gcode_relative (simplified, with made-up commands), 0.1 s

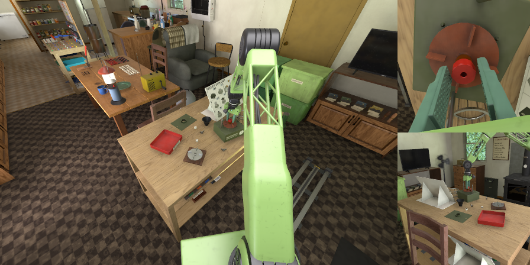R 930 -185 124, 0 0 -100, 66 75 0, 36. Base. Head -8 43. Camera 22 183 892, 72 -10 -68, -14 -99 0

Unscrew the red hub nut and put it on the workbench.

G91 G1 X0.0 Y0.0 Z0.0 A0.0 B0.0 C-8.5 S36.0
